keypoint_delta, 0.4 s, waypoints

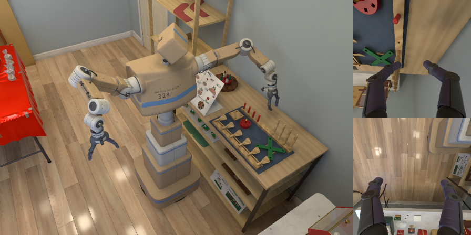R -356 1072 784, 0 100 0, 86 0 51, 126, tips 0 -74 146, 0 74 147. L 708 1224 1302, 27 92 -29, 74 0 67, 49, tips 0 33 146, 0 -32 146. Base. Camera 1417, 1 72 70, 100 -2 0

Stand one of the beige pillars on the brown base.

R499500500501501499501501499i500500500 L485548404511492493523492493t500500500i500500500
